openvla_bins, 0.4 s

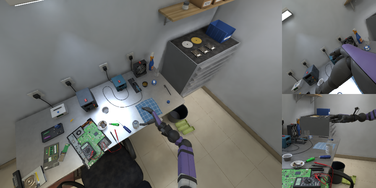R 8 149 773, -96 1 26, 10 -91 39, 93, tips 15 -10 122, 21 103 119, 4 105 123, -13 105 119, -28 102 98. Base. Camera 1029, 0 -51 -86

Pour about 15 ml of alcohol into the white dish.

138 146 123 119 113 192 255 128 128 128 128 128 128 128 128 128 128 128 128 128 128 128 128 128 128
